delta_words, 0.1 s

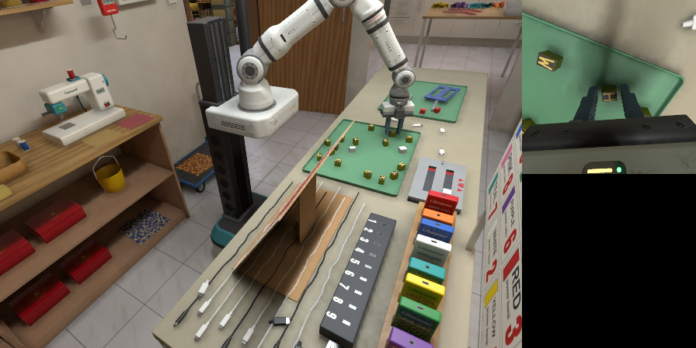R 489 615 1065, 1 100 0, 99 -1 -11, 34. Base. Camera 642, -5 59 80, 100 9 0

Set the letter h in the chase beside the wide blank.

R left 1 up 1 away 1 close 18 B500500500
